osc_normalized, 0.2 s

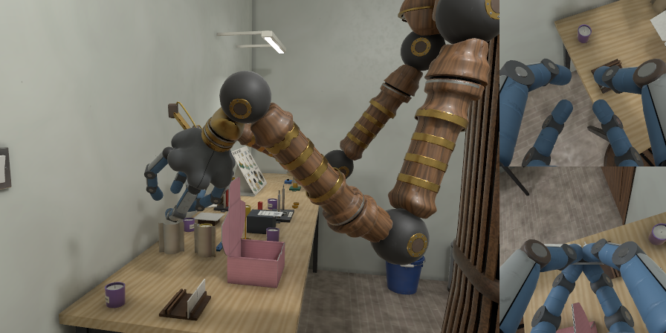R 680 128 287, 4 76 -64, 47 -58 -66, 5, tips 0 -12 178, 12 -1 178, 0 12 178, -12 0 178. L 639 378 337, 61 -37 -70, 18 -79 58, 44, tips 0 32 179, 32 0 179, 0 -32 179, -32 0 179. Base. Camera 316 1092 514, 23 -96 -14, -97 -23 0

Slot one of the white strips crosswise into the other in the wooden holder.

[-0.011, 0.105, -0.238, -0.316, -0.072, 0.092, 1.00, 0.000, 0.000, 0.000, 0.000, 0.000, 0.000, 0.000, 0.000, 0.000, 0.000, 0.000, 0.000, 0.028, 0.262, -0.133, 0.198, 0.055, 0.122, 0.55, 0.000, 0.000, 0.000, 0.000, 0.000, 0.000, 0.000, 0.000, 0.000, 0.000, 0.000, 0.000, 0.000, 0.000, 0.000]
